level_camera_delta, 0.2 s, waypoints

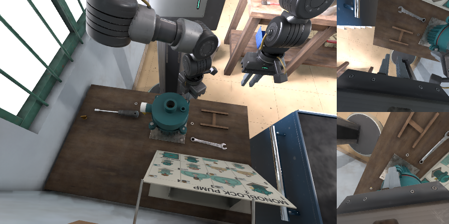R 97 598 374, 1 100 1, 59 0 -81, 0. L 299 476 360, 0 100 0, -99 0 11, 19. Base. Camera 758, 1 89 45, 100 -1 0

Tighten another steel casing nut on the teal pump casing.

R506500487500500500500 L500500499 B500500500
